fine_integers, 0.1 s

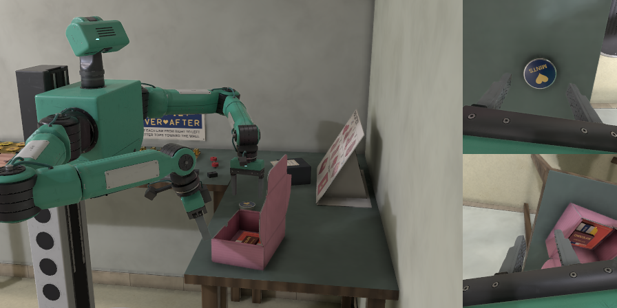R 492 -314 147, 23 21 -95, -44 89 9, 44. L 501 200 53, 0 -2 -100, -99 13 0, 84. Base. Camera 843 -1488 714, -22 93 -29, 97 23 -1
49231,-31438,14651,-6332,27832,2220,4390,50085,19993,5338,20612,-23577,208,8410,0,0,0

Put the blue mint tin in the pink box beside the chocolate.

49269,-31407,14642,-6331,27831,2228,4390,50092,20018,4759,20713,-23483,192,7910,-18,-19,-1
